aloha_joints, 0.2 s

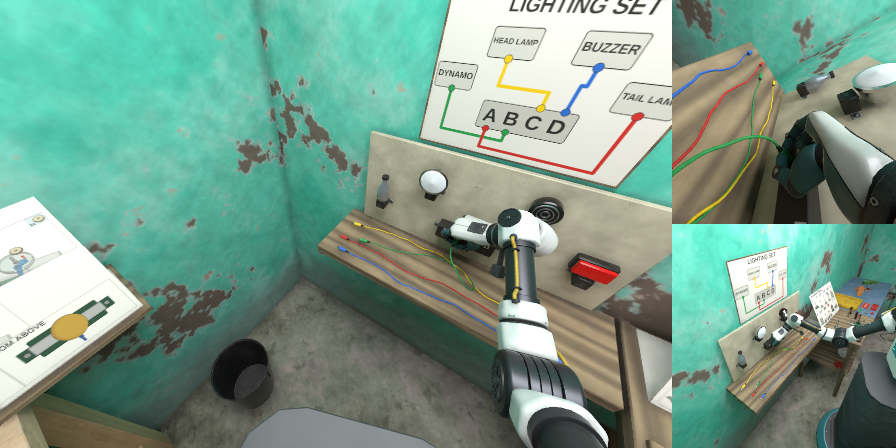R joints 43 11 69 48 -73 -75, 668 -212 84, 41 4 -91, 39 90 21, 1, tips 20 35 106, 19 57 108, 6 45 62, -10 43 56, -22 42 51. Torso joints 342. Base. Head 13 41. Camera 91 17 649, 71 16 -68, 22 -98 -1
[0.755, 0.189, 1.196, 0.838, -1.282, -1.306, 0.01, 0.020, 0.035, 0.106, 0.019, 0.057, 0.108, 0.006, 0.045, 0.062, -0.010, 0.043, 0.056, -0.022, 0.042, 0.051, 0.342, 0.000, 0.000, 0.000, 0.219, 0.714]

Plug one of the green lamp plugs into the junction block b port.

[0.741, 0.188, 1.222, 0.829, -1.282, -1.293, 0.00, 0.020, 0.056, 0.092, 0.023, 0.037, 0.093, 0.006, 0.045, 0.062, -0.011, 0.043, 0.055, -0.021, 0.042, 0.051, 0.342, 0.000, 0.000, 0.000, 0.219, 0.716]
